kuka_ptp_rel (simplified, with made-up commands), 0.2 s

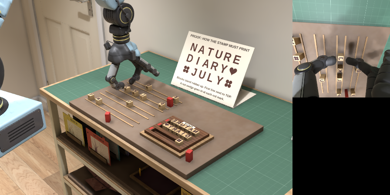R joints -7 37 -12 115 15 27 1, 656 -34 48, 4 -1 -100, 96 -29 4, 25, tips 0 -25 158, 30 124 157, 0 23 160, -30 125 157. Torso joints 540. Camera -443 -854 695, 74 49 -46, 53 -84 -5

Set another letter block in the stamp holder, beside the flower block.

PTP_REL {A1 0.23, A2 0.55, A3 0.24, A4 -0.04, A5 0.16, A6 -0.53, A7 -0.18}
GRIP(16.9)
SET_middle({middle_x 0.0, middle_y -1.5, middle_z 0.0})
